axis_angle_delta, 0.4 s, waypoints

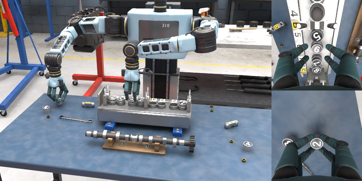R 239 -514 841, 0 1 -100, -87 50 0, 13, tips 19 -14 130, 19 15 130, -19 12 130, -19 -12 130. L 336 -93 942, 0 -1 -100, 100 0 0, 44, tips 18 30 131, 19 -30 131, -19 -30 131, -19 30 131. Base. Camera 1534 145 1516, -90 -17 -41, -18 98 -1

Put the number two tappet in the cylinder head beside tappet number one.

right position: 1.5 3.0 5.6; rotation: -0.43 0.38 -0.82 0.4; gripper: 0.0; thumb: 0.0 0.9 -0.3; index: 0.0 -1.5 -0.6; middle: 0.0 -1.2 -0.5; ring: 0.0 1.3 -0.5
left position: 0.5 2.0 6.2; rotation: 0.00 0.00 -1.00 8.4; gripper: 4.5; thumb: 0.0 0.0 0.0; index: 0.0 0.0 0.0; middle: 0.0 -0.1 0.0; ring: 0.0 0.0 0.0
base: 0.0 0.0 0.0
